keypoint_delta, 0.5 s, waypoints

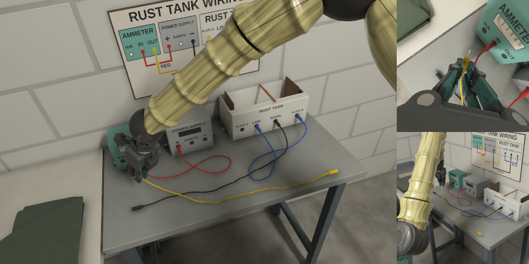R -253 595 543, -37 91 19, 61 8 79, 10. Camera 1503, -7 64 77, 99 11 0

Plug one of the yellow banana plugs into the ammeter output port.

R498507525549516510549514480
